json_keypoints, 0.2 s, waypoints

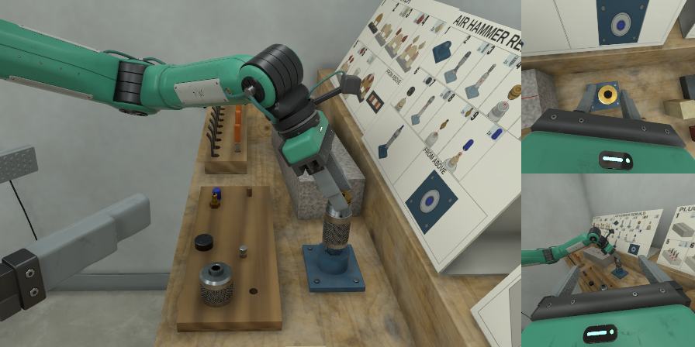R 470 -142 352, 58 81 -7, 81 -59 0, 110. L 734 170 154, 53 -16 -83, -29 -96 0, 46. Base. Camera 587 -391 498, 4 88 -48, 100 -3 1
{"right": {"points": [399.8, -239.2, 360.5, 417.2, -104.1, 352.2, 522.5, -180.3, 351.6]}, "left": {"points": [670.7, 189.6, 253.8, 724.3, 138.5, 153.7, 743.7, 201.5, 153.7]}, "base": [0.0, 0.0, 0.000]}

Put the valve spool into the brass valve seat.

{"right": {"points": [400.3, -239.1, 360.3, 417.7, -104.0, 352.0, 523.1, -180.1, 351.6]}, "left": {"points": [661.2, 189.4, 263.0, 715.3, 138.8, 162.9, 734.0, 202.0, 162.8]}, "base": [0.8, -0.1, -0.001]}
